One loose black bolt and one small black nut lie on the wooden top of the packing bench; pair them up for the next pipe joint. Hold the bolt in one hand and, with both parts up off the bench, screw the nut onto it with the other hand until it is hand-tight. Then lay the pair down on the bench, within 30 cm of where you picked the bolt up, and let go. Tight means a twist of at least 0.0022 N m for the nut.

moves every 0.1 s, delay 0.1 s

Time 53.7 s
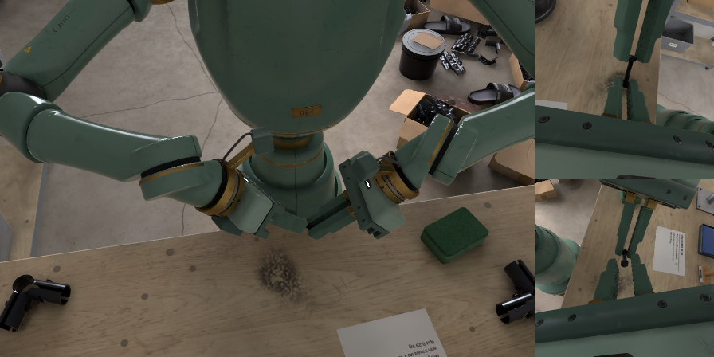C553 R511652344568572513550467420019e412623374 L516659345426566487483500599008e616629393

R500499500460459493500
R500500501459459493500e503510502
R500500501460459493500
R500499501459458493500
R500500500462461494481
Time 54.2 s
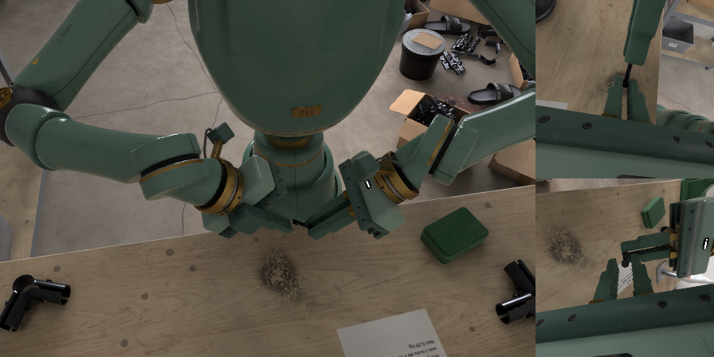C553 R511652344568572512567431528019e414629375 L516659345426566487483500599008e616629394

R500500500477476496500
hold
R501500501499499500500
R501500501502503501500
R501500501517518503500
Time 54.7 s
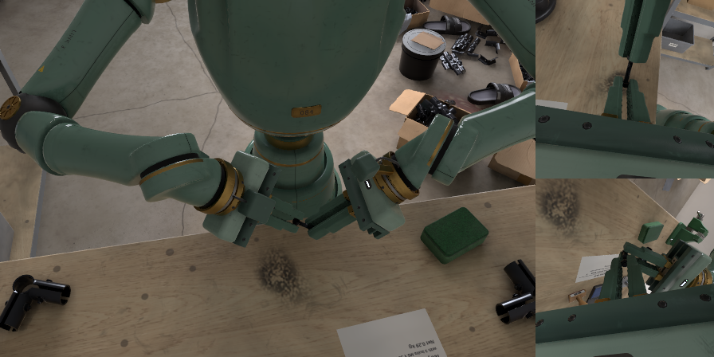C553 R511652344568572512543447573009e416633375 L516659345426566487483500599008e617629394

R500500501533534505500
R500499501540541506500
R500499500540542507500
R501500500540541507500
R501500501541541507500
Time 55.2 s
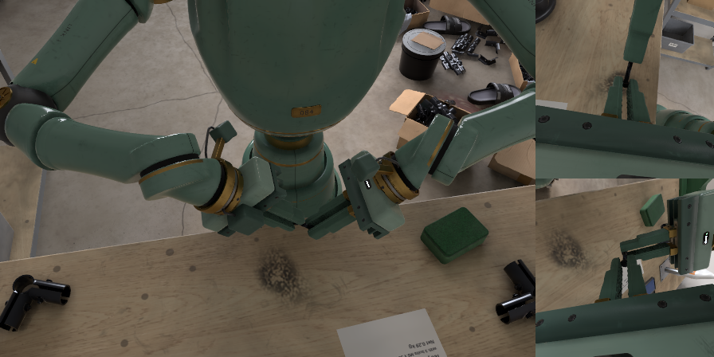C553 R511652344569572512571430511009e413628375 L516659345426566487483500599008e617629394

R500500501541542507500
R500500501540542507500
R500500501540541507500
R501499501540541507500e498484497
R501500500541542507500
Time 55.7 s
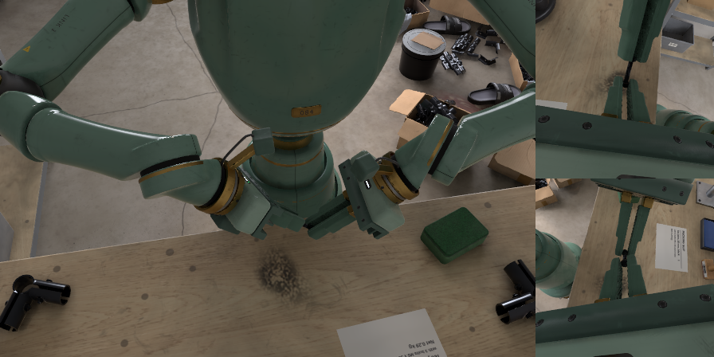C553 R511652344568572512540477411009e411621374 L516659345426566487484500599008e616629394

R501500501540541507500
R500500501540541507500
R500500501540542506500
R501500501541542506500
R501500501541541507500e500484498
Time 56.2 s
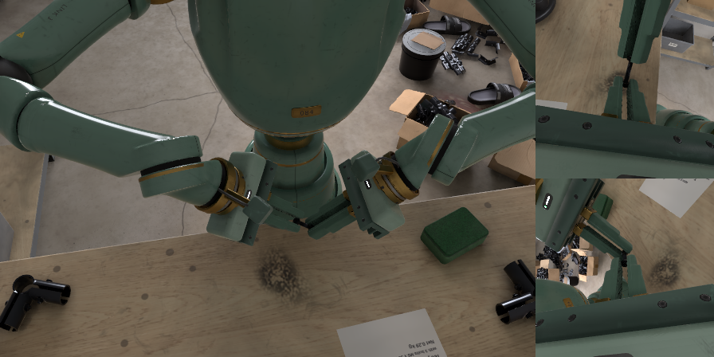C553 R511652344569572512462549421009e410613373 L516659345426566487484500599008e616629393

R501500501541541507500
R501500501540542507500
R500500501540542507500
R500499501541542506500
R501500501540541506500e502482499
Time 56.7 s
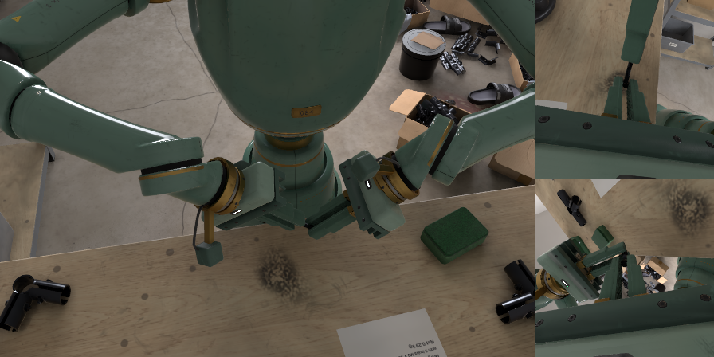C553 R511652344568572512427568509009e410605372 L516659345426566487484500599008e617629394

R501500501540541507500
R501500501541542507500
R501500501538539506510
R500499500523524504500
R500499500
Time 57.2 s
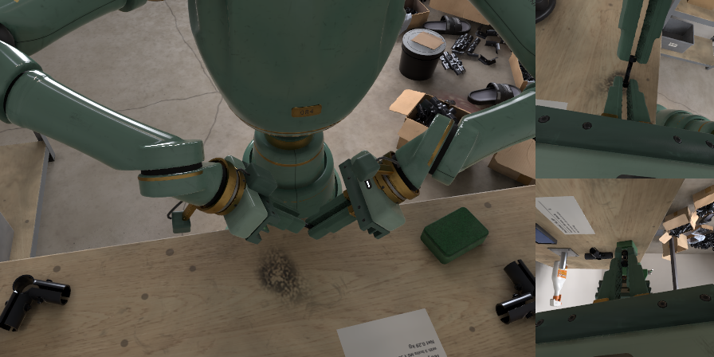C553 R511652344568572512473510596019e412596371 L516659345426566487483501599008e616629394

R500499501501501500500
hold
hold
R500500500482482497500
R500500500465464494500
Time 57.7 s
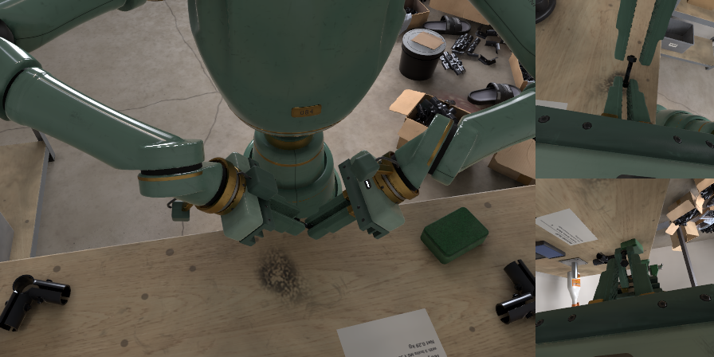C553 R511652344568572512480503598019e412595371 L516659345426566487483500599008e616629394

R500500501460458493500
R500499500459458493500e499514500
R500500500459458493500
R500500501460459493500
R500500501460459493500
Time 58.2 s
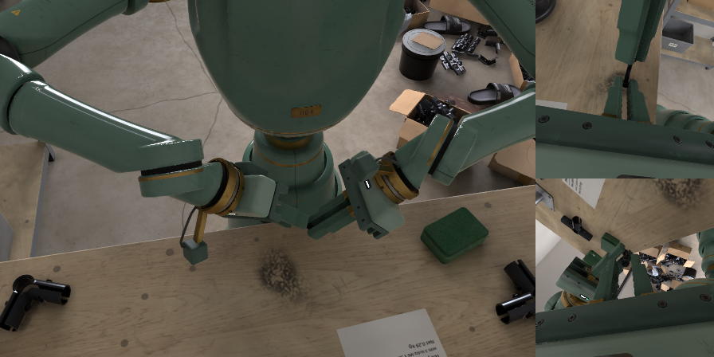C553 R511652344569572512432558545019e411604372 L516659345426566487483500599008e616629393

R500499501460458494500
R500499500459458494500
R500500500459458493500
R500500501459458493500e501512501
R500500501459458493500
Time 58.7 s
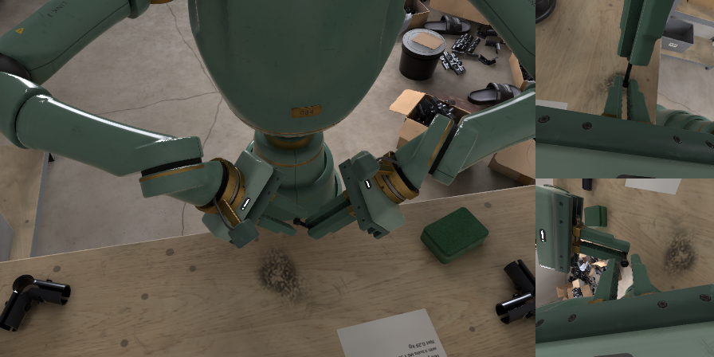C553 R511652344568572512453556432019e410613373 L516659345426566487483500599008e616629393

R500500501460458493500
R500500501460459493500
R500499500460459493500
R500499500459458493500
R500500501459458493500e502510501
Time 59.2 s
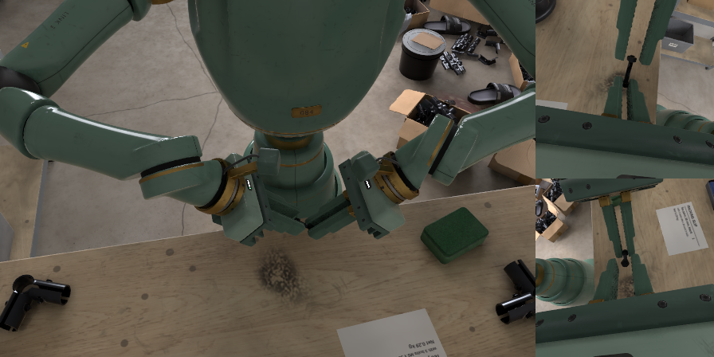C553 R511652344569572512522496402019e411620373 L516659345426566487483500599008e616629393

R500500501459459493500
R500500501459459493500
R500500501460459494500
R500500500459458494500
R500500500459458493500
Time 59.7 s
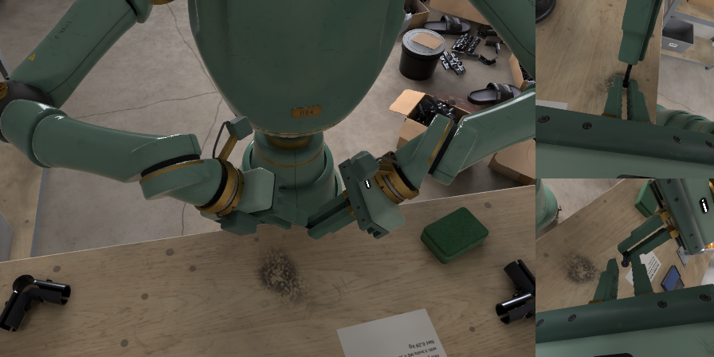C553 R511652344568572512573433484019e413627374 L516659345426566487483500599008e616629393

R500500501460458493500
R500499501462461494481
R501499500477476496500
R501500500492492498500
hold
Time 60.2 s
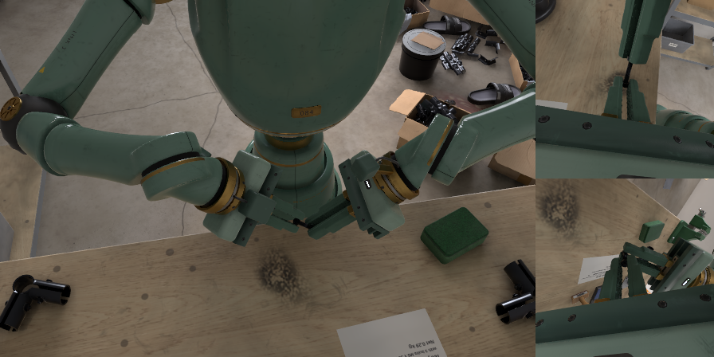C553 R511652344568572512544446572009e416634375 L516659345426566487483500599008e617629393

R500500501503503501500
R500499501518518503500
R500500501533534505500
R500500501539541507500
R500500500540541507500
